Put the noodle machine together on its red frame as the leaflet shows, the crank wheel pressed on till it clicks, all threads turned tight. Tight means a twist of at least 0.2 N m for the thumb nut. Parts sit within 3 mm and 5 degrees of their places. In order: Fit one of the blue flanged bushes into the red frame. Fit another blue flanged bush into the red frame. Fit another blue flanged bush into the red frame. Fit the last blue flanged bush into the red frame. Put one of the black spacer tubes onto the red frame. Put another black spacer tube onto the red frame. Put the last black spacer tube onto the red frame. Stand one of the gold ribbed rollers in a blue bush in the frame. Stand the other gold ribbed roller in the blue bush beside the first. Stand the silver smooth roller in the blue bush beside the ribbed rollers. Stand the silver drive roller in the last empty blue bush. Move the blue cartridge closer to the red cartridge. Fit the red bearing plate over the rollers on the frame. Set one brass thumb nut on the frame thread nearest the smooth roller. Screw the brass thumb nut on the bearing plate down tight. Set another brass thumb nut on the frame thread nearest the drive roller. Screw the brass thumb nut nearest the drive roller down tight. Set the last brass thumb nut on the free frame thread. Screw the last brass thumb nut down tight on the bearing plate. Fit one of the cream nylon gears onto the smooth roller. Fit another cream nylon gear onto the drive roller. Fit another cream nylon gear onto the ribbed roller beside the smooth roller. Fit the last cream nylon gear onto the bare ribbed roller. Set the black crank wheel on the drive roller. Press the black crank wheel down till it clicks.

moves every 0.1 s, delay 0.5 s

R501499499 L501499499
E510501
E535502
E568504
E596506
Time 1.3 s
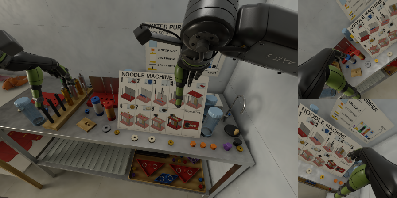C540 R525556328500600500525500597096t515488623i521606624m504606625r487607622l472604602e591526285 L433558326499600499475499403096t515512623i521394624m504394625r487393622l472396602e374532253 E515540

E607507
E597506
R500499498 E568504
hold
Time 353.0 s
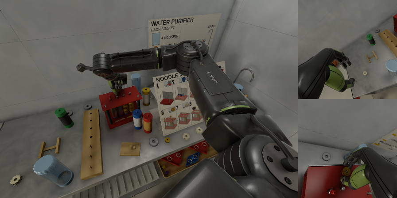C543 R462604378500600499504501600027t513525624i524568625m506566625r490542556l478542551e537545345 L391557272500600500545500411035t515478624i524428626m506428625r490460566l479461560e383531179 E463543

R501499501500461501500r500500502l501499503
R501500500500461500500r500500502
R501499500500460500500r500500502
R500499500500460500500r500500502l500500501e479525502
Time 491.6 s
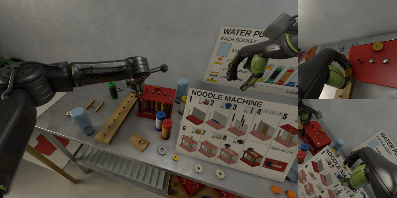C543 R568556329500600500484500599035t515522625i524572626m507571625r490540566l478539559e628533260 L488605372500600499524499403017t518470625i523438625m506438625r491460559l479461554e426547312 E501543

L498501501500510499500m500506498r500499499l500499499
hold
hold
L498501501500496500500t496490497i500504499m500505498
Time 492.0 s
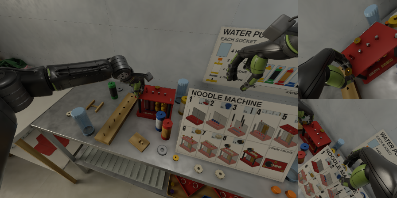C543 R568556329500600500484500599035t515522625i524572626m507571625r490540566l478539559e628533260 L488605371499600500458499409017t518470625i523438625m506437625r490459557l479460552e414549308 E501543

L498501501500491500500t499496499i500501499m500502499
L498501501500478500500t500501500i500499500m500499500e505506503
L497501501499464500500t501503500i500496500m500497500
L497501501499456500500t501504500i500495500m500495500
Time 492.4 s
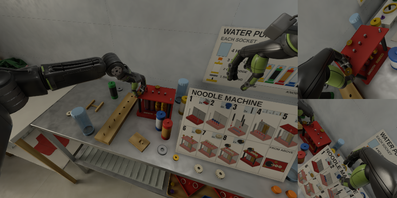C543 R568556329500600500484500599035t515522625i524572626m507571625r490540566l478539559e628533260 L488605371500600500438500421017t518469624i523438625m506437625r490458556l478458551e412549307 E501543

L498501500500453501500
L499500499500451501500
L499500499500451500500i499497501e542496512
L499500500500451500500m500499501
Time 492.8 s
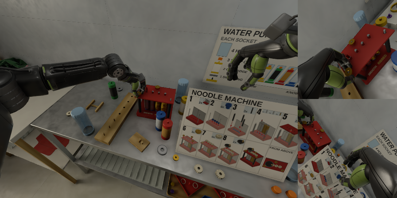C543 R568556329500600500484500599035t515522625i524572626m507571625r490540566l478539559e628533260 L488605371500600500451500413019t517471625i524437625m506436625r490458556l478458551e413549307 E501543

L499500499499451500500e548500508
L499500499499451500500
L499500500499451501500t506496500m500501500e554505503
L500500500499453501500t506497499
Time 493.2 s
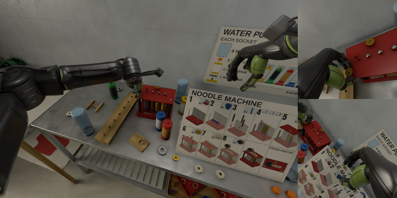C543 R568556329500600500484500599035t515522625i524572626m507571625r490540566l478539559e628533260 L488606372500600500515500401027t518474625i524433625m506432625r490458556l478458551e423549311 E501543

L500500499500456500500t504498499
L499500497500467500500i500501500
L499500497500484500500
hold
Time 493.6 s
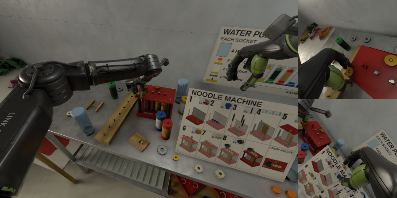C543 R568556329500600500484500599035t515522625i524572626m507571625r490540566l478539559e628533260 L487605372501600500575500434031t514477625i523432625m506431626r490458556l478458551e441549315 E501543

Lt500500501
Lt499501501
Lt495497501i501506500m500506500r500502510l501503509
L499500499500501500500t495496500
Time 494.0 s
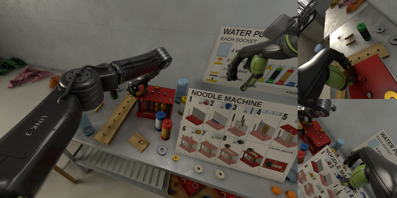C543 R568556329500600500484500599035t515522625i524572626m507571625r490540566l478539559e628533259 L487605372500600500599500489027t520474624i523431626m506431626r490458556l478458551e460552313 E501543

L499500498500503500500t495495500i501506500m500501499
L499500498500504500500t497497499i500502499m500504498
L499500498500513500500t498493498i499503499m500506498r500500499l500499499
L499500499500529500500t498488496i499506497m500509497r500500497l501500497e470493504
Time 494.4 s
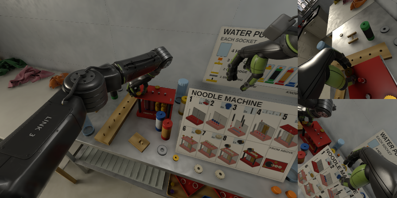C543 R568556329500600500484500599035t515522625i524572626m507571625r490540566l478539559e628533260 L488605372501600500600499493027t520474624i523432626m506431626r490458556l478458551e462552313 E501543

L499500499500541500500t498487496i499507498l501500497
L499500498500545500500r500500497l501500497
L499500498501547500500r500500497e455492498
L500500499501548500500m500502500l500500498
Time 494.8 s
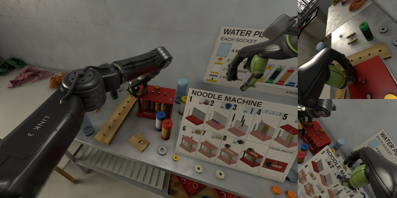C543 R568556329500600500484500599035t515522625i524572626m507571625r490540566l478539559e628533259 L488605372500600500600500490023t518472625i524437626m506432626r490460566l479461560e460552313 E501543

L500500499500548499500m500502499r500500497l500500498
L502501500500549499500e458500491
L505501501500550498500r500499497l500499498
L510501500500550498500l500499498
